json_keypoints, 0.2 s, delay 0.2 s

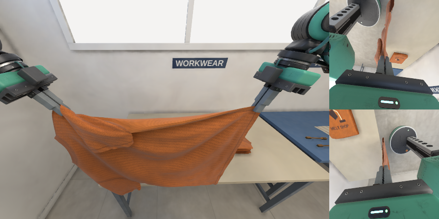R 418 -295 564, -1 20 -98, -100 0 1, 2. L 418 286 567, 0 -50 -87, 100 -1 0, 2. Base. Head -2 33. Camera 143 -2 744, 83 -3 -55, -3 -100 0
{"right": {"points": [419.5, -319.3, 681.8, 429.7, -294.8, 564.2, 407.2, -294.9, 564.4]}, "left": {"points": [418.0, 345.7, 670.8, 429.0, 285.5, 567.0, 406.5, 285.8, 566.9]}, "base": [0.0, 0.0, 0.000], "head": [-0.031, 0.581]}

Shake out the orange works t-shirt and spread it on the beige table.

{"right": {"points": [419.1, -319.2, 642.3, 427.8, -294.7, 524.7, 407.8, -294.8, 524.9]}, "left": {"points": [417.5, 345.8, 630.6, 427.1, 285.8, 526.7, 407.1, 286.0, 526.6]}, "base": [-0.1, 0.0, 0.000]}
